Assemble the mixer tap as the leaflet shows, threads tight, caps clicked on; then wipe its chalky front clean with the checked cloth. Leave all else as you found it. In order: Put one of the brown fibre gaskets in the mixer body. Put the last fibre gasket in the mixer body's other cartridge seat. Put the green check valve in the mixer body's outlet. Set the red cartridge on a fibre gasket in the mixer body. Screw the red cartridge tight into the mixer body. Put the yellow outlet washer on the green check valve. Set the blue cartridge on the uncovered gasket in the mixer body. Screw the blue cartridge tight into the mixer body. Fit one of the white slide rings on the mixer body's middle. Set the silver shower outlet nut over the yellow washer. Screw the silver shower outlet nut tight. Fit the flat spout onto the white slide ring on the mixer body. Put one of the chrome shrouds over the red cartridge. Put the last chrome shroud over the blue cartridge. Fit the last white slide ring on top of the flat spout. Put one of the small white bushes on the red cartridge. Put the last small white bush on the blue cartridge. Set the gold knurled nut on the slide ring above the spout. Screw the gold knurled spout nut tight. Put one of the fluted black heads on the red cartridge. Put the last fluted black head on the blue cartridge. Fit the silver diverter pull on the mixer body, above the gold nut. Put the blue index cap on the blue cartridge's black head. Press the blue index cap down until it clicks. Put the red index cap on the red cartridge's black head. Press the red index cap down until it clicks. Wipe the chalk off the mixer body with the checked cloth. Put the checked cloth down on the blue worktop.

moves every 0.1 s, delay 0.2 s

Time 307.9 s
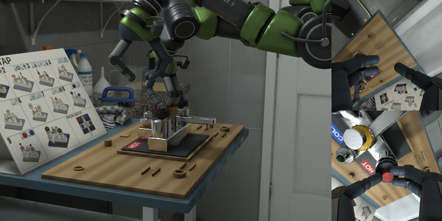C512 R496560546499600496565498424014t500484629i512514630m488515631e587507569 L486535498500600500409500458026t500522629i512479631m488479630e577512477

Rt500497500i500504500m500503500
R502497499501500500500i500503500
R502493499502500499500m500502500
R502490498503499499500i500501500
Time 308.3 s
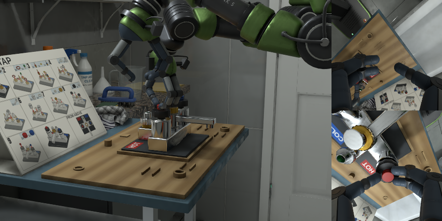C512 R496560546499600496564497423019t500481629i512517630m488518631e587507569 L486535498500600500409500458026t500522629i512479631m488479630e577512477

R502490499504499499500t500504500i500496500m500495500
R501493499503500500500t500505500i500495500
Rt500505500m500495500
Rt500505500i500495500m500495500
